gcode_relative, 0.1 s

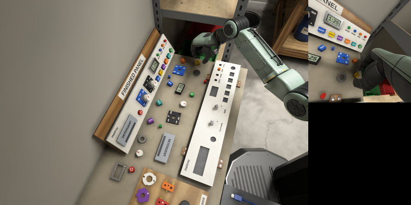R 421 -518 917, 0 0 -100, 71 -70 0, 18, tips 19 30 148, 20 82 150, 8 53 89, -14 48 79. Camera 562 160 1646, 10 -51 -85, -99 -2 -10

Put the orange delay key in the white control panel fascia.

G91 G1 X15.6 Y-7.8 Z-1.0 A0.1 B-0.1 C-4.2 S18.7
